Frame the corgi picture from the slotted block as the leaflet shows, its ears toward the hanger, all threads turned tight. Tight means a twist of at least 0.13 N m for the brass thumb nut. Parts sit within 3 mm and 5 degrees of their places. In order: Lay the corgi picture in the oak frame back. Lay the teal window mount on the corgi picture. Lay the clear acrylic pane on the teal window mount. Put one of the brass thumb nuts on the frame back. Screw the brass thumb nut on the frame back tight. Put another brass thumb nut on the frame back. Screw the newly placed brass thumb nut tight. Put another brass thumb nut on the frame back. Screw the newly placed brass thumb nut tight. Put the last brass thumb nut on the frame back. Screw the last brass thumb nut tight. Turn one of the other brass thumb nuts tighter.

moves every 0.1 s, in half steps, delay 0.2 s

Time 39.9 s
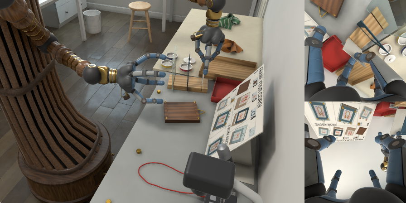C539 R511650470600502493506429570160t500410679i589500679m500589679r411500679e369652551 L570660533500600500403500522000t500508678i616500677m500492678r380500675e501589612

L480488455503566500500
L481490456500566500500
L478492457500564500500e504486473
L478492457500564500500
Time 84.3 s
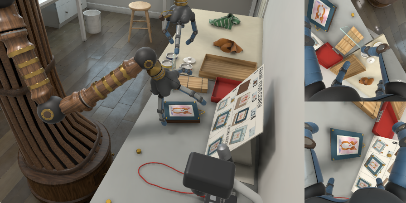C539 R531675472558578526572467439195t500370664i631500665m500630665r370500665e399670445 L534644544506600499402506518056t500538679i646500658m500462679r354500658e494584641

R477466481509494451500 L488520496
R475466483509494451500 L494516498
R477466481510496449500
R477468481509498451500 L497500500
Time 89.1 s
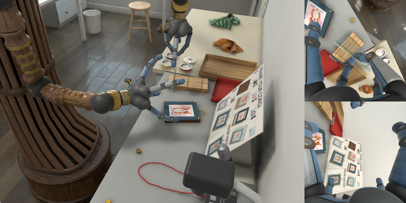C539 R521655463592502539529430435195t500370664i631500665m500630665r370500665e373678494 L534658541501600500402501518000t500508678i628500671m500491678r374500673e494591638

L496470499
L498466499e507478495
L500460497502502501500
L499450492502510501500
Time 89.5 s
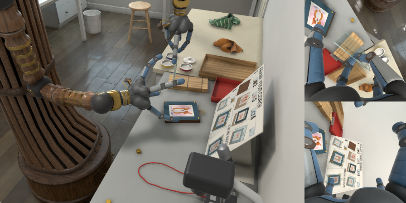C539 R521655463592502539529430435195t500370664i631500665m500630665r370500665e373678494 L534653541501600499402501518000t500508678i621500675m500491678r376500674e494590638

L500450482500522500500
L504462467500542500500
L507478454500560500500e521474452
L509488448501566498500e519478451
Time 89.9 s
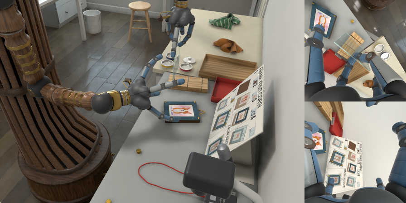C539 R521655463592502539529430435195t500370664i631500665m500630665r370500665e373678494 L534643539501600500405501530000t500508678i621500675m500491678r376500674e496584636

L506490448501566498500e516486451
L506490448500566500500e515490450
L508490449500566500500e514486447
L508490449500566500500e512486450
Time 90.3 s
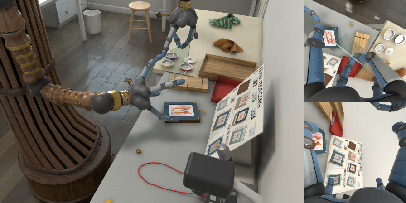C539 R521655463592502539529430435195t500370664i631500665m500630665r370500665e373678494 L537640526500600500436500577000t500508678i621500675m500491678r376500674e501579624

L506488448500566497500e512486448
L506488448500566497500e509488451
L506490451500566500500e508492449
L506490451500566500500e507490447
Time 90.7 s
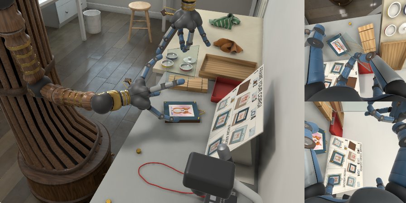C539 R521655463592502539529430435195t500370664i631500665m500630665r370500665e373678494 L539638515500600500481500598000t500508678i621500675m500491678r376500674e503575613

L508488449498566499500e507486444
L508488449500566497500e503490448
L506490451500566497500e503492446
L506490451500566500500e501488444
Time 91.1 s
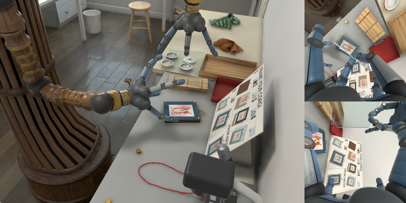C539 R521655463592502539529430435195t500370664i631500665m500630665r370500665e373678494 L541637504500600500531500595000t500508678i621500675m500491678r376500674e505572601

L508490449500566500500
L508488449498566499500
L506488448500564497500
L500490443500558497500e495490434
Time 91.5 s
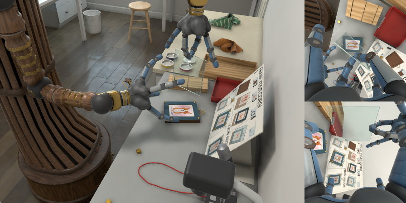C539 R521655463592502539529430435195t500370664i631500665m500630665r370500665e373679493 L543635493499600500574500568000t500508678i621500675m500491678r376500674e505570589

L494492438498546499500e492492434
L486494437498526499500e490492436
L481498444
L484498453
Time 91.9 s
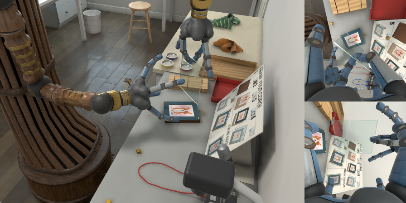C539 R521655463592502539529430435195t500370664i631500665m500630665r370500665e373677494 L543634481500600500592500540000t500508678i621500675m500491678r376500674e504569579

L488496467
L491496485498500499500
hold
hold
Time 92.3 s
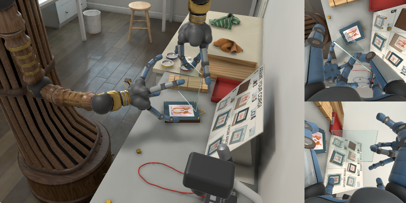C539 R521655463592502539529430435195t500370664i631500665m500630665r370500665e373678494 L540634471500600500592500539000t500508678i621500675m500492678r376500674e502568568

L499498502
hold
R503498503m500500501r500500501
R518498510t500502501i495500503m500495503r505500503
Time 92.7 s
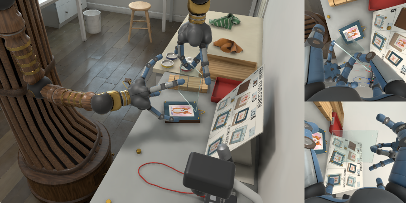C539 R521655463592502539529430435195t500370664i631500665m500630665r370500665e373678494 L541634471500600500592500539000t500508678i621500675m500492678r376500674e502568568

R535498518t500502502i498500502m500499501r502500501
R542498524498500499500t500502501i496500502m500496502r504500502
R545498524t500500501i500500499m500501499r499500499
R546498522i501500499
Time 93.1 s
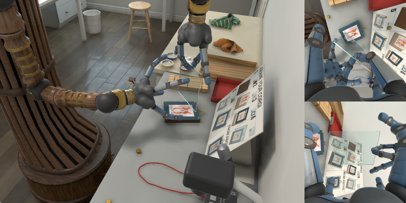C539 R526655465592502539529429436195t500371666i629500667m500628667r373500667e374679490 L541634471500600500592500539000t500508678i621500675m500491678r376500674e502568568

R545498521501500498500m500502499r498500499 Lt500487492m500518489
R539498519i501500500
R532498518
R524498515
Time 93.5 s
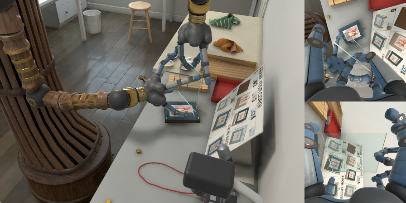C539 R538655470592501540529429435195t500371666i629500666m500629666r371500666e378679477 L541634471500600500592500539000t500508678i621500675m500491678r376500674e502568569

R517498511t500505504i496500503m500496503r504500503
Rt500511508i491500507m500490507r510500507
Rt500513509i487500509m500488509r512500509
Rt500512507i487500508m500488508r512500508
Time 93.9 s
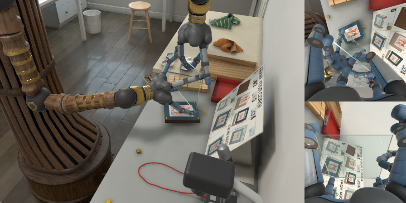C539 R542655472592501540529429435195t500376671i626500669m500625669r375500669e379679472 L541634471500600500592500539000t500508678i621500675m500491678r376500674e502568569

Rt500500499i496501501m500497501r503499501
R499498502t500502499i493501502m501492502r507498501
hold
Ri493502503m501494502
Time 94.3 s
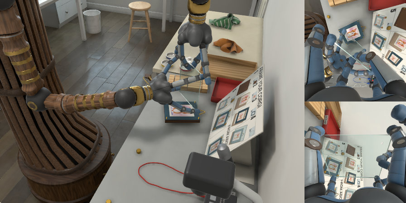C539 R542655472592501539529429435195t500379672i622499671m499622671r377501671e379679472 L541634471500600500592500539000t500508678i621500675m500492678r376500674e502568569

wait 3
R499498504
hold
hold
R497498503 Lt500488493m500516490
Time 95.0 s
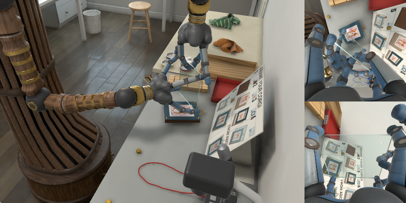C539 R542655472592501539529429435195t500379672i622499671m499622671r378500670e379679472 L541634471500600500592500539000t500508678i621500675m500492678r376500674e502568569

Rt500504502i494502503m502495503r507498504 Lt500494497m500507496r498500499
Lt500501500m500499500r499500500
L497498503
Lt500501499m500499499
Lt500502499m500498499r501500501
Lt500504500i503500498m500496500r499500499
Rt499504502i495503502m503494502r507498503 Lt500511500i514500491m500490501r488500492
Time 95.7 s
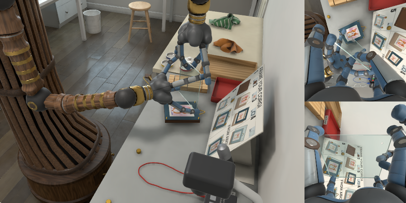C539 R542655472592501540529429435195t500380672i622500671m499622671r377500671e379679472 L541634471500600500592500539001t500511679i621500675m500490678r375500674e502568569

Lt500512501i515500490m500487501
Li515500489r488500492
Li513500490r493500494
Lr495500496
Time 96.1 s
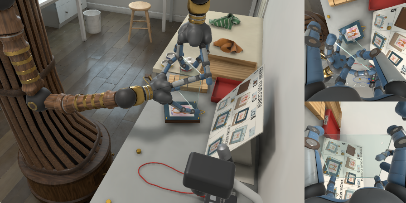C539 R542655472592501540529429435195t500379672i622500671m499622671r378500671e379679472 L541634471500600500592500539020t500521678i632500669m500481678r366500668e502568569

Li506500495r495500496
hold
Lt500501500m500499500r495500496
L497482503t500506500m500493500r495500495
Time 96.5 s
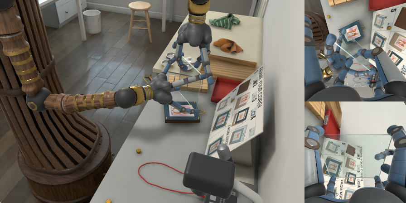C539 R542655472592501539529429435195t500379672i622500671m499622671r378500671e379679472 L541634471500600500592500539029t500525679i645500658m500476679r360500663e502568569

L499460504t500512500m500488500
L514440511t500511500m500488500r495500496
L531432525500496500500e499462502
Rt499504502r507497503 L537454556500484500500r496500496e506474531
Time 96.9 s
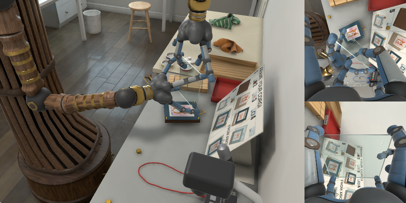C539 R542655472592501539529429435195t500379672i622500671m499622671r378500671e379679472 L541630471500600500592500539042t500531679i646500658m500470679r358500661e502567569

L531490589500470500500m500499500r499500499e515498567
Rt499504502 L525520608500460500500e517520591
Rt499505502m503496502 L524524613500458500500e510522598
Rt499505502e502504491 L520530612502458501500e507524593
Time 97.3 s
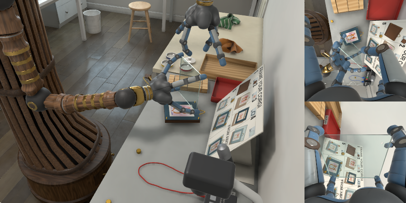C539 R542655472592501540529429435195t500379672i622500671m499622671r378500671e379678472 L548622485501600500585499553056t500537679i646500658m500462679r354500657e504563583

Rt499505501 L518526608500458503500e502522589
Rt499504501m503495502 L518524608499458502500e498520588
Rt499504502 L519530610500458500500e494526583
Re502500491 L520528609502460501500e490520579
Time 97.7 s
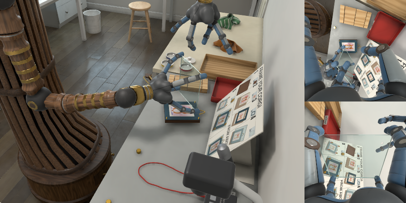C539 R542655472592501539529429435195t500380672i622500671m500622671r378500671e379678472 L553627506501600500567500575056t500537679i646500658m500462679r354500657e505566600

L520528609502460501500e487516577
Re503504490 L518526605502460501500
L519522598500462500500
L516522588500466500500
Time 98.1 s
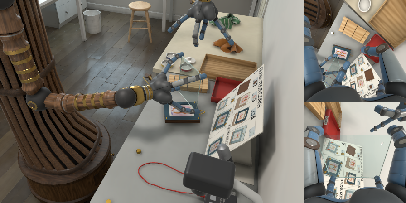C539 R542655472592501539529429435195t500379672i622500671m500622671r378500671e379679472 L558635533501600500536500593056t500537679i646500658m500462679r354500657e501571624

R497500500 L514522581502468501500
L511516568502474501500
L510514557500478500500
L508510548501482498500e489502527
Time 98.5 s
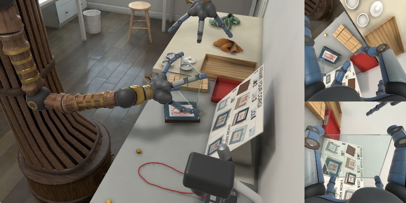C539 R542655473592501539529429435195t500379672i622500671m500622671r378500671e379679472 L562640552500600500511500599056t500537679i646500658m500462679r354500657e497575636

L505508538501484498500
L502504523500490500500
hold
L497498500
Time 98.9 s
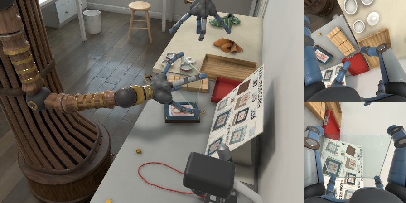C539 R542655473592501540529429435195t500379672i622500671m500622671r378500671e379679472 L564642561501600500499500600056t500537679i646500658m500462679r354500657e495576641

hold
Rt499505502r507497503
Rt499505502 Lt500506502i498500502m500494502r503500502
Rt499505502 Lt500526506i488500510m500474506r512500510
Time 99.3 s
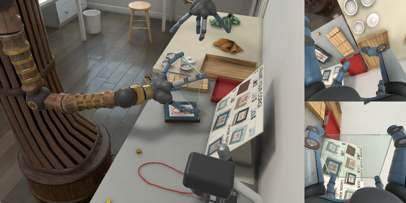C539 R542655473592501539529429435195t500379672i622500671m500622671r378500671e379679472 L564642563500600500497500600056t500537679i646500658m500462679r354500657e495576642

Rt499504502 Lt500548505i475500517m500450505r524500516
Rt499504502 Lt500558498i469500517m500440498r530500517
Rt499504502 Lt500543494i476500512m500454494r524500512
Rt499505502 Lt500523494
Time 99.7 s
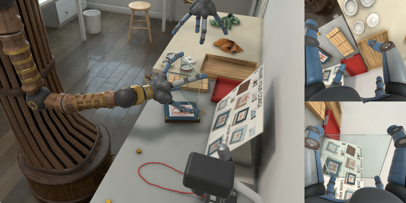C539 R542655473592501539529429435195t500379672i622500671m500622671r378500671e379679472 L564642563500600500497500600152t500586685i622500674m500415685r377500673e495576642

Rt499505502 Lt500509497
Rt499505502 Lr502500501
Rt499504502m504495503 Lt500501500
Rt499504502
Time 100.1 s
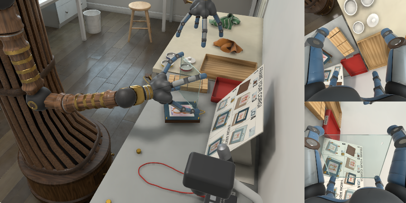C539 R542655473592501539529429435195t500380672i622500671m500622671r378500671e379679472 L564642563500600500497500600195t500610679i610500679m500391679r389500679e495576642

R496504502498500509500t499504502
R496510505498500519500t499505502
R496518505494502529500t499505502
R497524507493502538500t499505502
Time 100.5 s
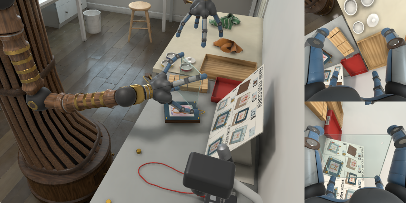C539 R542657473592508539534431436195t500379672i622500671m500622671r378500671e380679471 L564642563500600500497500600195t500610679i610500679m500391679r390500679e495576642

R495528509493502543500t499504501m503494502
R495530509494504549500t499504502e541482418
R497532510492504551500t499504502m503495502
R497532507490506551500t499505502
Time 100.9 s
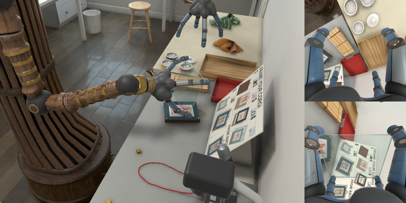C539 R541663475587534537550439438195t500379672i623500671m500622671r378500671e383678465 L564642563500600500497500600195t500610679i610500679m500391679r390500679e495576642

R498534509490506551500
R498532512490508551500
R498532512488508550500
R498532512488508550500
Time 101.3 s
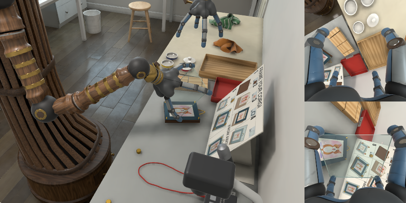C539 R541672477569566530567457439195t500380672i623500671m500622671r378500671e396672447 L564642563500600500497500600195t500610679i610500679m500391679r390500679e495576642

R500532510487508548500e602438457
R498532512488510547500e602436472
R498532512486510546500
R500530510486510543500
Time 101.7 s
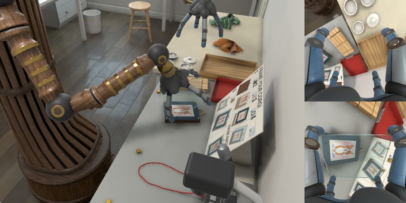C539 R540682479539591517574480436195t500380672i623500671m500622671r378500671e421657436 L564643563500600500497500600195t500610679i610500679m500391679r390500679e495576642

R498526509487508538500
R498524509489508532500
R498524509490506528500
R498528506491506524500
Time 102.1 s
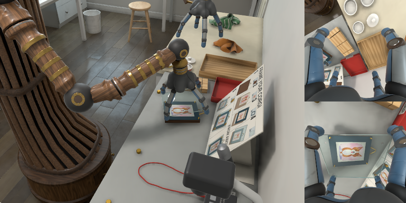C539 R539688481514599506574494433195t500380672i623500671m500622671r378500671e434649437 L564643563500600500497500600195t500610679i610500679m500391679r390500679e494576642

R499530502493504515500
R498532499497502507500
R497520497499500502500
hold
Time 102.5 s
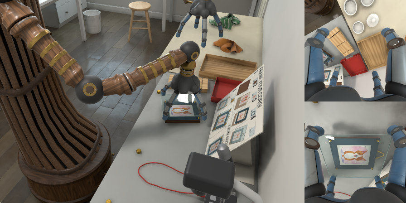C539 R539696482498600500571501430195t500380672i623500671m500622671r378500671e444643443 L564643563500600500497500600195t500610679i610500679m500391679r390500679e494576642

hold
hold
hold
hold
hold
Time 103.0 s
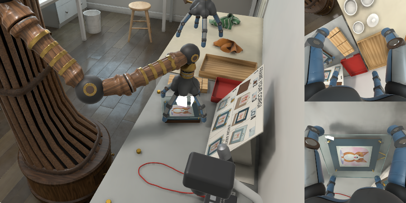C539 R539697482499600500572501430195t500380672i623500671m500622671r378500671e444643443 L564642563500600500497500600195t500610679i610500679m500391679r390500679e494576642

R497498497
hold
Rt499504502m502495503r506497503
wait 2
R500502497
R500508497499500502500
R498510496
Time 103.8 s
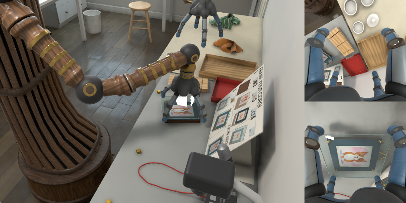C539 R539697481499600500572501430195t500380672i622500671m500622671r377500671e443643443 L564642563500600500497500600195t500610679i610500679m500391679r390500679e494576642

R498506496
R498502499
R500500500
R499502502
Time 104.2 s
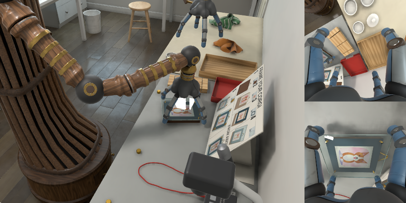C539 R539699481498600499572501430195t500380672i622500671m500622671r377500671e444643443 L564642563500600500497500600195t500610679i610500679m500391679r390500679e494576642

R497500503
R496500502
R494500501
R494500498
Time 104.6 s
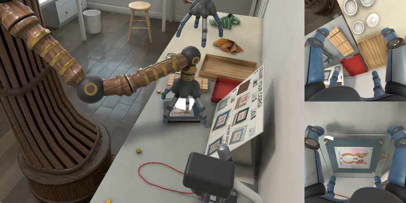C539 R539700481498600499571501430195t500380672i622500671m500622671r377500671e444643444 L564643563500600500497500600195t500610679i610500679m500391679r390500679e494576642

R495498496
R498500496
R498502499e508490499
R498504499
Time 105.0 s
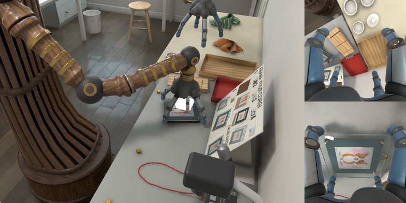C539 R539700481498600499571501430195t500380672i622500671m500622671r378500671e443644443 L564642563500600500497500600195t500610679i610500679m500391679r390500679e494576642

R498504499
hold
hold
hold
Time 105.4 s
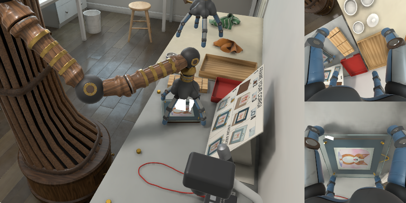C539 R539701481498600499572501430195t500380672i622500671m500622671r378500671e444643443 L564642563500600500497500600195t500610679i610500679m500391679r390500679e494576642

Rt500502501i497502501m501498501r503498501
Rt500499500i500500501m500500501r500500501
Rt500499499i501500499m500501499r499500499
Rt500499499i502500499m500501499r499500499
Rt500498498i502500498m501502498r498500498
Rt500497497i503501497m501503497r497499497
Rt500491492i509500494m501509494r491499494
Rt500491493i508500495r492500495
